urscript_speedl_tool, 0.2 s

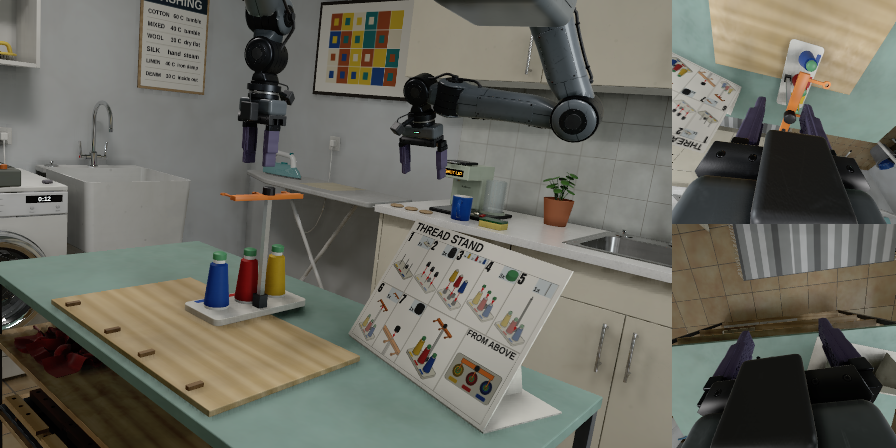R 239 122 1489, 19 96 22, 78 0 -63, 94. L -150 110 1210, 0 100 1, -76 0 64, 51. Base. Camera 1280, 2 19 98, 99 -10 0

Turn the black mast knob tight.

speedl(in_tool([0.000, 0.000, 0.000, 0.00, 0.00, 0.00]), a=5) # right
rq_move(1) # right
speedl(in_tool([0.085, -0.033, -0.053, 0.02, 0.04, 0.00]), a=5) # left
rq_move(9) # left
set_base([0.000, 0.000, 0.00])
